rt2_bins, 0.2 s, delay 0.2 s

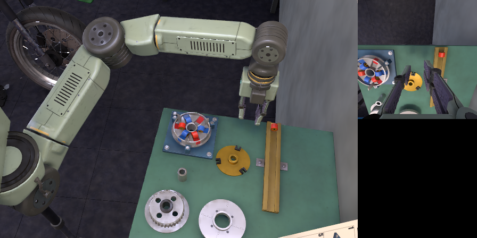R 779 132 955, -1 0 -100, 94 -35 -1, 30. Base. Camera 509 -369 1694, 9 57 -82, 99 -17 -1

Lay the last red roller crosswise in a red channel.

0 146 127 115 128 128 128 190 128 128 128
